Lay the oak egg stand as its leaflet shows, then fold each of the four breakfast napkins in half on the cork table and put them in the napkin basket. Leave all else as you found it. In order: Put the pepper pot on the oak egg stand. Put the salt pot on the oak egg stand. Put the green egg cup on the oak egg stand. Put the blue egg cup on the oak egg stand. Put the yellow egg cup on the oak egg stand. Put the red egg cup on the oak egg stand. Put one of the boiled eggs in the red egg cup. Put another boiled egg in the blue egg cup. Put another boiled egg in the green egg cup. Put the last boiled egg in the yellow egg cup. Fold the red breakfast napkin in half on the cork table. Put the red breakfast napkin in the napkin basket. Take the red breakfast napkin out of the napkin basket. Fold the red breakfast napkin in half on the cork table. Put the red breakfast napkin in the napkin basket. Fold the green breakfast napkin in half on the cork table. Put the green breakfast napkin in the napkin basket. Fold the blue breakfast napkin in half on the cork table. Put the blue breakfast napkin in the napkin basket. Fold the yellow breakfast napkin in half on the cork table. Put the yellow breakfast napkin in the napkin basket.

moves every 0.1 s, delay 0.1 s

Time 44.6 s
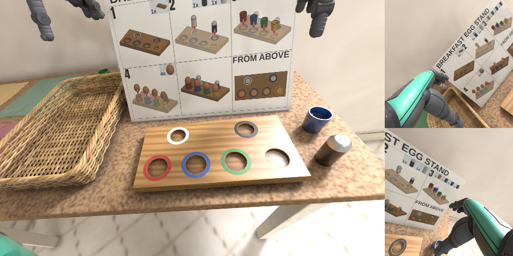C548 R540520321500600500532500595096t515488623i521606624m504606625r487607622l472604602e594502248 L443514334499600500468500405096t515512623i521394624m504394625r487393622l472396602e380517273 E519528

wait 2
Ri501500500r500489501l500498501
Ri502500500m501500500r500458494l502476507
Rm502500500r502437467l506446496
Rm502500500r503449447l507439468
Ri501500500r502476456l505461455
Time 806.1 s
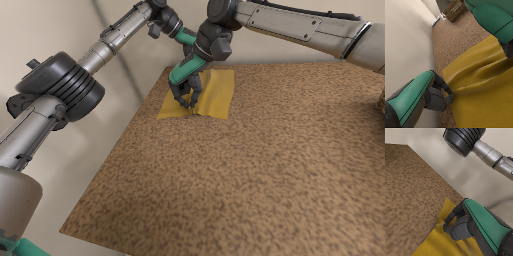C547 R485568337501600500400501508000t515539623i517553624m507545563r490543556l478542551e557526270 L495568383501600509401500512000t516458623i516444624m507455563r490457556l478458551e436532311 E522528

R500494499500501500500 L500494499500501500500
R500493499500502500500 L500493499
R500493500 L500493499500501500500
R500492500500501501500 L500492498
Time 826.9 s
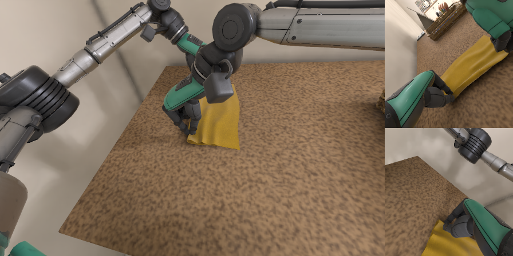C547 R485567311503600499402503522000t515540625i516552626m506545562r490543556l478542551e578520263 L497567358498600500405498532000t515460626i516446626m507455563r490458556l478458551e421534309 E522528

R500497500 L500497500
L500498500
hold
hold
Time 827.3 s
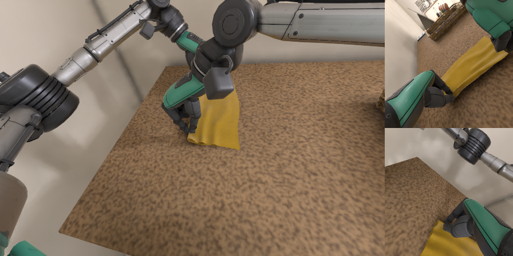C547 R486566311503600499402503522000t515540625i516552626m506545562r490543556l478542551e578519263 L497566358498600500405498532000t515460626i516446626m507455563r490458556l478458551e422534309 E522528

hold
R501498500 L501498499
R502495499 L501495499
R503493499500500501500 L502493499500499499500
R503491499 L502491499500498499500
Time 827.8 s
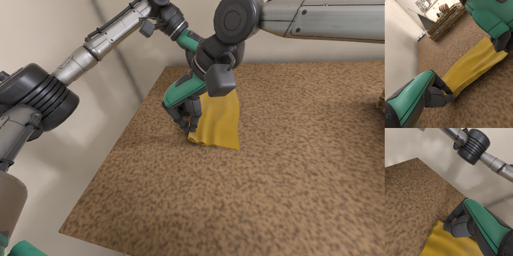C547 R486564311503600499402503522000t515540625i516552626m506545562r490543556l478542551e578519262 L497565358498600500405498531000t515460626i516446626m507455563r490458556l478458551e422534309 E522528

R503490499500500501500 L503490499500498500500
R504488498 L504488499500498500500
R506488498 L505488499500498499500
R506488499501500501500e506494495 L506488499
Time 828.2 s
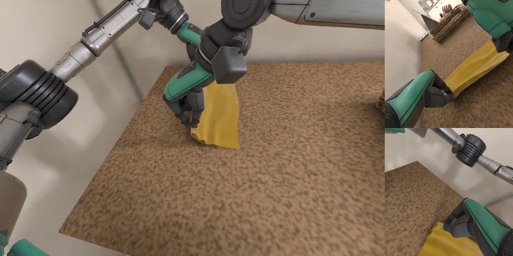C547 R488560311501600499402502522000t515540625i516552626m506545562r490543556l478542551e579518261 L499560358499600500404499528000t515460626i516446626m507455563r490458556l478458551e422532309 E522528

R506489499e506494495 L506489498500499500500
R506489498 L506489498500498500500
R506491498 L505491499
R505492499 L505491499500499499500
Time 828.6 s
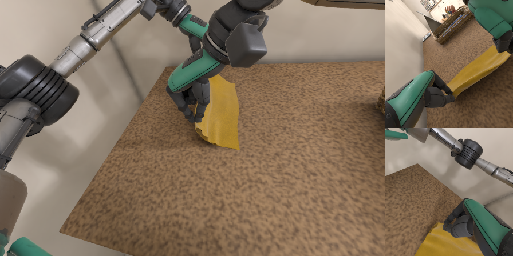C547 R490555310500600500402500522000t515540625i516552626m506545562r490543556l478542551e582516260 L501556357499600500404499526000t515460626i516446626m507455563r490458556l478458551e424531309 E522528

R503494499 L504493499
R502495499500500501500 L503495499
L501498499500499500500
hold
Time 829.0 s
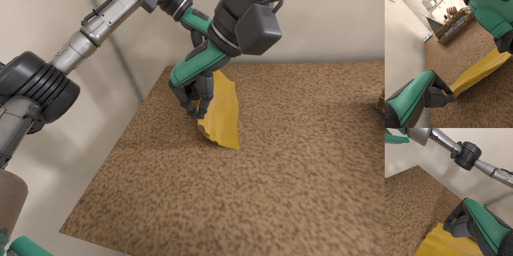C547 R492553310500600500402500522000t515540625i516552626m506545562r490543556l478542551e583516259 L503554357500600500403500526000t515460626i516446626m507455563r490458556l478458551e425530310 E522528

R500499500
hold
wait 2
R502497499 L502497500
R504495499 L504494499
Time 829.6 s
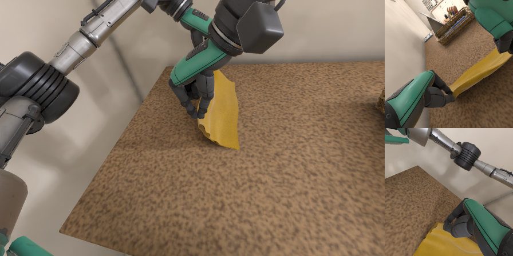C547 R492553310500600500402500522000t515540625i516552626m506545562r490543556l478542551e583516259 L503554357500600500403500525000t515460626i516447626m507455563r490458556l478458551e425530309 E522528

R506492498 L506491498
R507490498 L507489498500499500500
R509488498 L509487498500498500500
R511486497 L510486498
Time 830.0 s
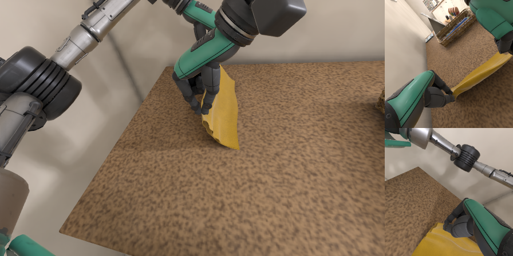C547 R495549310500600500402500522000t515540625i516552626m506545562r490543556l478542551e585515257 L505550356500600500403500524000t515460626i516447626m507455563r490458556l478458551e427528310 E522528

R512486497 L511486497500499500500
R512487497e507494493 L512486497500498500500
R512488497e506492493 L513487497
R513488497e507495493 L513488497
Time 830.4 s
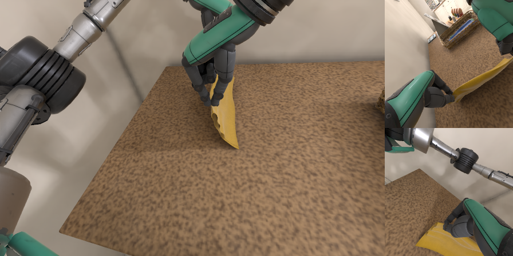C547 R500544308500600500402499522000t515540625i516552626m506545562r490543556l478542551e587513255 L510544355500600499402500522000t515460626i516447626m507455563r490458556l478458551e431525310 E522528

R514489497 L514488496
R514489496 L514490497
R512490497 L513490497
R510492498 L510491497e509492500
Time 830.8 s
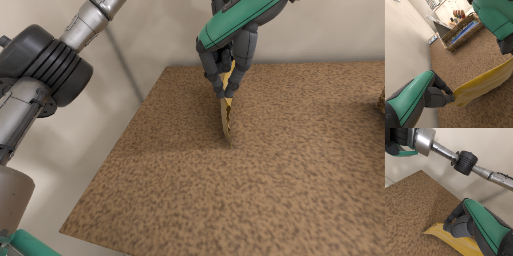C547 R506539307499600500402499522000t515540625i516552626m506545562r490543556l478542551e591512252 L516539354500600499402500521000t515460626i516447626m507455563r490457556l478458551e436522311 E522528

R508494498 L507494498e505493499
R505495498 L506496499
R503497499
hold
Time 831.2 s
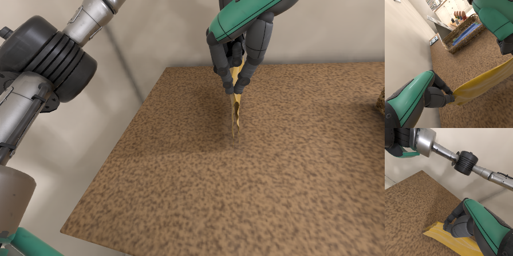C547 R509537306500600500402500522000t515540625i516552626m506545562r490543556l478542551e593512250 L520537354500600499402500521000t515460626i516447626m507455563r490457556l478458551e439520311 E522528

hold
hold
L500499499
hold
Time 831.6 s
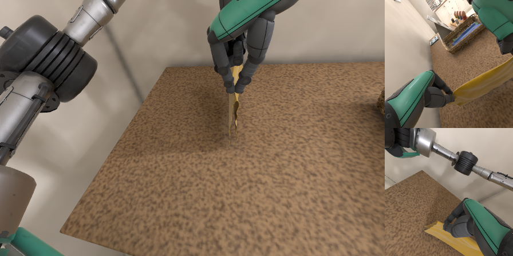C547 R509537306500600500402500522000t515540625i516552626m506545562r490543556l478542551e593512250 L520537354500600500402500521000t515460626i516447626m507455563r490458556l478458551e440520311 E522528

hold
L500499499
hold
hold
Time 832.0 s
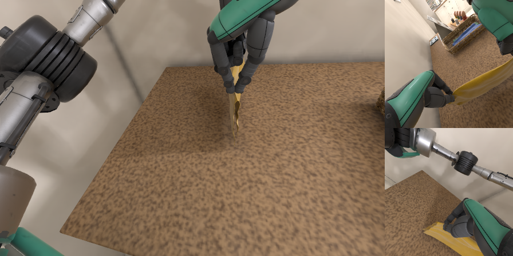C547 R509537306500600500402500522000t515540625i516552626m506545562r490543556l478542551e593512250 L520537353500600499402500521000t514460626i516447626m507455563r490458556l478458551e440520311 E522528

hold
hold
hold
hold
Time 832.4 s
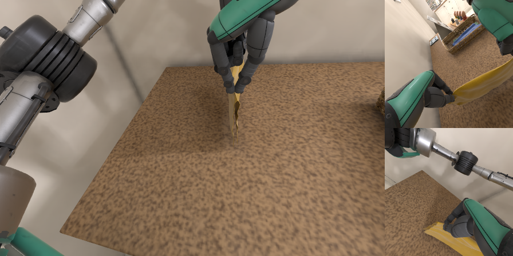C547 R509537306500600500402500522000t515540625i516552626m506545562r490543556l478542551e593512250 L520537353500600500402500521000t514460626i516447626m507455563r490458556l478458551e439520311 E522528

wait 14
B499496500
B496487500
B492478501
B489469501
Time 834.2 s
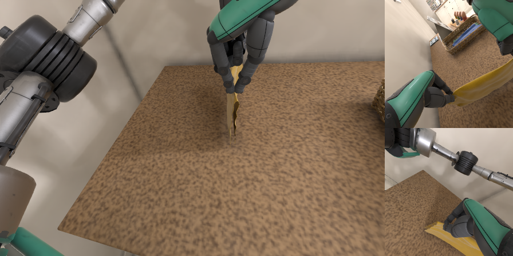C548 R509537306500600500402500522000t515540625i516552626m506545562r490543556l478542551e592511250 L520537353500600499402500521000t514460626i516447626m507455563r490458556l478458551e439520311 E522528

B487461500
L501499499 B485454500
B484449501
B483445501
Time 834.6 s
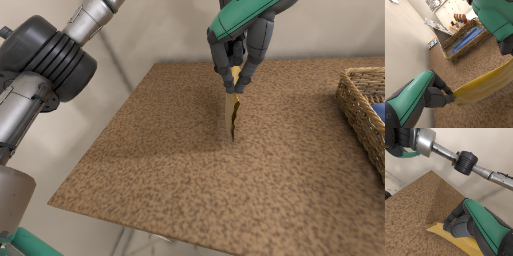C547 R509537306500600500402500522000t515540625i516552626m506545562r490543556l478542551e593512250 L520537353500600499402500521000t514460626i516447626m507455563r490458556l478458551e440520310 E522528

B481443500
B481442500
B482444501
B483448501
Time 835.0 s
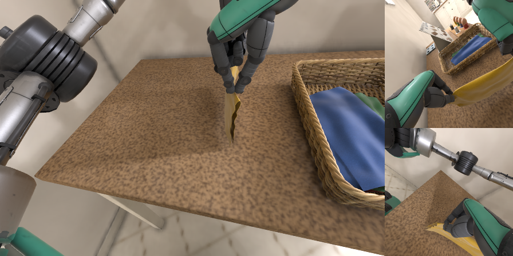C547 R509537307500600500402500522000t515540625i516552626m506545562r490543556l478542551e590512252 L520537353500600500402500521000t514460626i516447626m507455563r490458556l478458551e437520313 E522528

B484453500
B487459500
B490467501
B492476500
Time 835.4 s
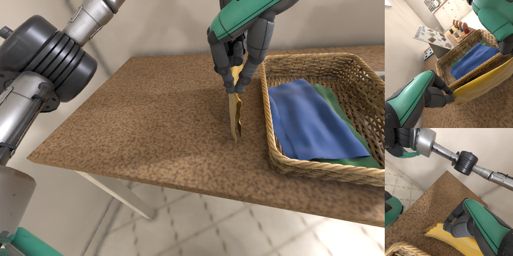C547 R509537307499600500402499522000t515540625i516552626m506545562r490543556l478542551e591512252 L520537353499600500402500521000t514460626i516447626m507455563r490457556l478458551e438520312 E522528

B495485500
hold
hold
hold
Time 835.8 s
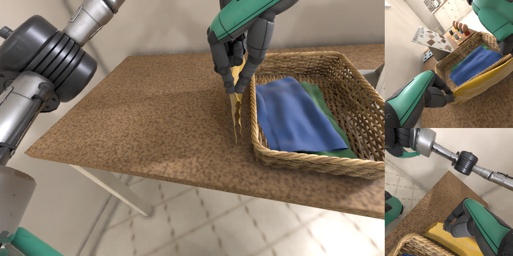C547 R509537307499600501402499522000t515540625i516552626m506545562r490543556l478542551e592512250 L520537353499600500402500521000t514460626i516447626m507455563r490458556l478458551e439520311 E522528

hold
hold
hold
hold
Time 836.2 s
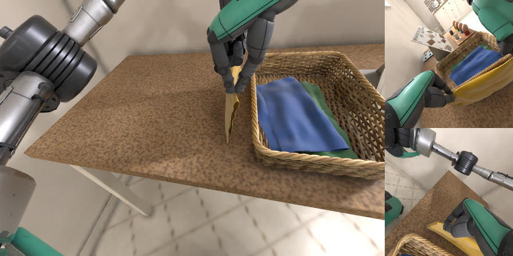C547 R509537306500600500402500522000t515540625i516552626m506545562r490543556l478542551e593512250 L520537353500600500402500521000t514460626i516447626m507455563r490457556l478458551e439520311 E522528

hold
hold
hold
hold
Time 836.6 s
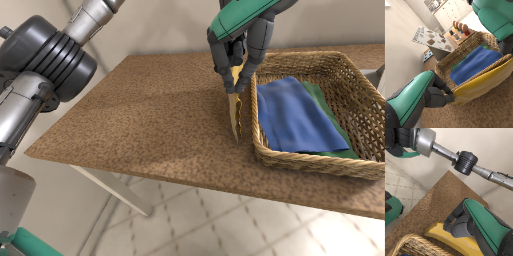C547 R509537306500600500402500522000t515540625i516552626m506545562r490543556l478542551e593512250 L520537353500600499402500521000t514460626i516447626m507455563r490457556l478458551e440520311 E522528

hold
hold
hold
hold
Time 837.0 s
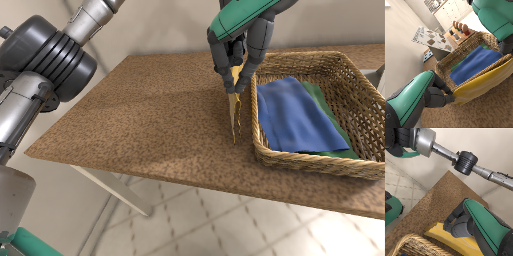C547 R509537306500600500402500522000t515540625i516552626m506545562r490543556l478542551e593512250 L520537353500600500402500521000t514460626i516447626m507455563r490457556l478458551e440520311 E522528

hold
hold
hold
hold
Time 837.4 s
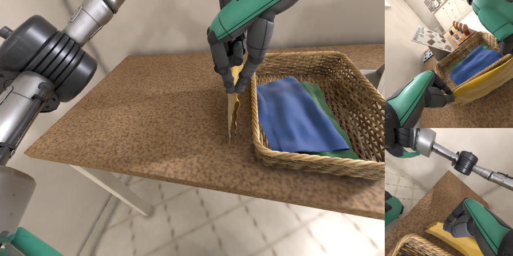C547 R509537306500600500402500522000t515540625i516552626m506545562r490543556l478542551e593512250 L520537353500600500402500521000t514460626i516447626m507455563r490457556l478458551e440520311 E522528

hold
hold
hold
hold
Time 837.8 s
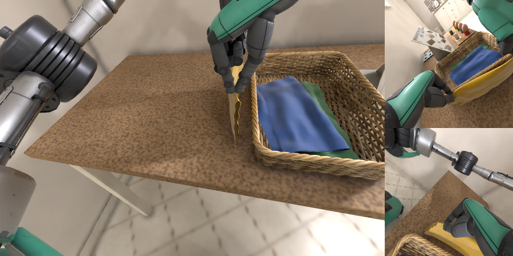C547 R509537306500600500402500522000t515540625i516552626m506545562r490543556l478542551e593512250 L520537353500600500402500521000t514460626i516447626m507455563r490457556l478458551e439520311 E522528

hold
hold
hold
hold
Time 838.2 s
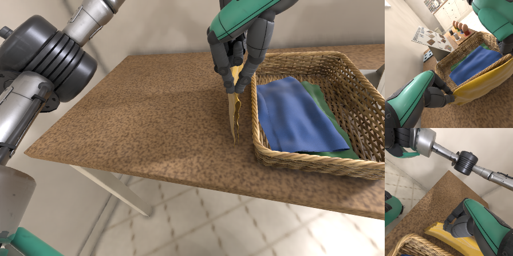C547 R509537306500600500402500522000t515540625i516552626m506545562r490543556l478542551e593512250 L520537353500600500402500521000t514460626i516447626m507455563r490458556l478458551e439520311 E522528

hold
hold
hold
hold
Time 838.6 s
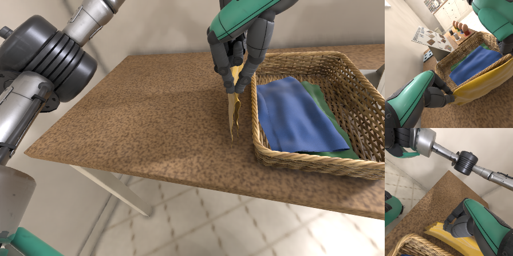C547 R509537306500600500402500522000t515540625i516552626m506545562r490543556l478542551e593512250 L520537353500600500402500521000t514460626i516447626m507455563r490457556l478458551e439520311 E522528

hold
hold
hold
hold
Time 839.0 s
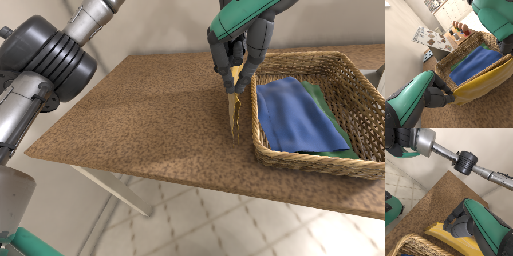C547 R509537306500600500402500522000t515540625i516552626m506545562r490543556l478542551e593512250 L520537353500600500402500521000t514460626i516447626m507455563r490457556l478458551e439520311 E522528

hold
hold
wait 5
R502501499 L502501499
R505503498 L505503498
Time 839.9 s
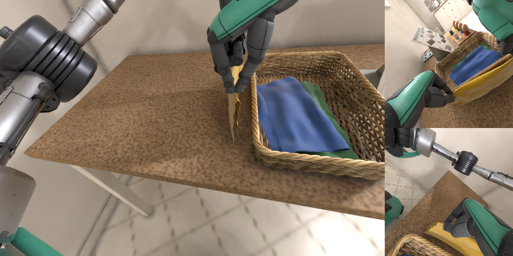C547 R509537306500600500402500522000t515540625i516552626m506545562r490543556l478542551e593512250 L520537353500600500402500521000t514460626i516447626m507455563r490457556l478458551e439520311 E522528

R508505497 L509505497
R511506496 L511506496500501500500
R513507496 L513507495
R514508496500501500500 L514507494501501500500
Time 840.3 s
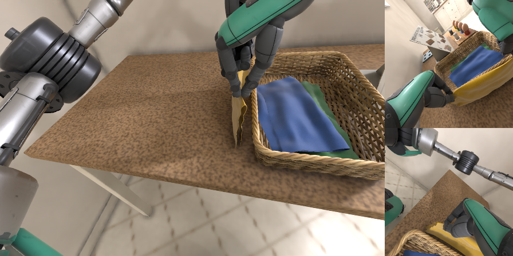C547 R512539305500600500402500522000t515540625i516552626m506545562r490543556l478542551e595513248 L523539352500600499402500522000t514460626i516447626m507455563r490457556l478458551e441521311 E522528

R515508495 L515507494
R516507494 L515507494
R515507494 L516507495
R515506495e509501489 L516506495
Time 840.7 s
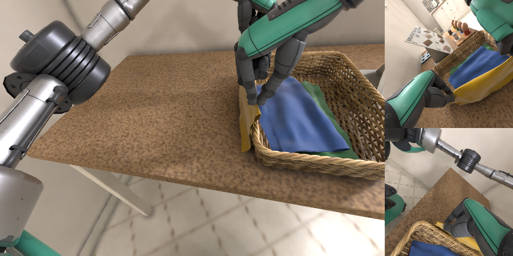C547 R519543303499600500403499523000t515540625i516552626m506545562r490543556l478542551e600516244 L529543350499600500403499523000t514460626i516447626m507455563r490458556l478458551e445522311 E522528

R516506495e509503489 L516506495
R516505495e509504489 L515506495
R516506495 L516506494
R516506495 L516506495
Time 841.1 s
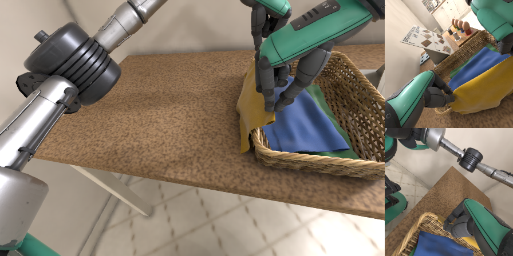C547 R526545301500600501403499523000t515540625i516552626m506545562r490543556l478542551e604518239 L536545348500600500403500523000t514460626i516447626m507455563r490457556l478458551e449523311 E522528

R516506495 L516506495
R515507495 L516507496e511498498
R515508496 L516508496
R515508496 L515508496501500501500
